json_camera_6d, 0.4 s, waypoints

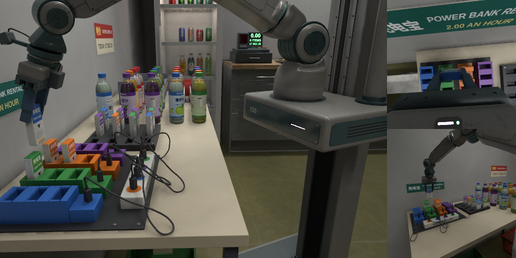R -368 -35 664, -34 90 27, -3 -30 95, 45. Base. Camera 357, 0 -95 -30
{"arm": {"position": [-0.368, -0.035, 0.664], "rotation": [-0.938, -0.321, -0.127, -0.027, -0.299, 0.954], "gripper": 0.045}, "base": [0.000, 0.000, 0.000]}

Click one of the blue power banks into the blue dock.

{"arm": {"position": [-0.366, 0.001, 0.576], "rotation": [-0.938, -0.322, -0.128, -0.028, -0.298, 0.954], "gripper": 0.035}, "base": [0.000, 0.000, 0.000]}
